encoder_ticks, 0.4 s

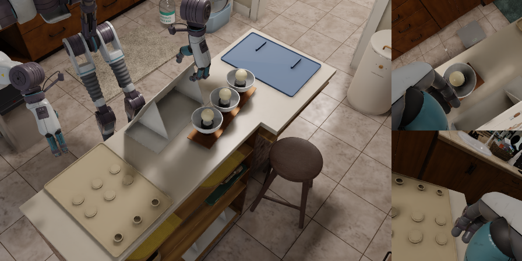R joints 104 85 -80 123 60 -71 58, 618 -450 207, -1 1 -100, 97 -26 -1, 63, tips 21 16 153, 34 99 155, 9 100 155. L joints 126 36 -93 97 99 -93 76, 675 70 311, -53 -14 -84, -81 -21 55, 60, tips 21 -18 153, 30 -98 155, 6 -98 154. Torso joints 492. Camera 1558 -551 1267, -50 38 -78, 60 80 0
3226,3014,1137,3448,2735,1242,2706,63,21,16,153,34,99,155,9,100,155,3480,2462,995,3155,3170,985,2909,60,21,-18,153,30,-98,155,6,-98,154,492

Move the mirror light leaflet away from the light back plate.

3229,3014,1140,3447,2738,1240,2703,63,21,16,153,34,99,155,9,101,154,3541,2564,984,3228,3128,975,2919,71,22,-11,153,30,-104,155,6,-104,154,489
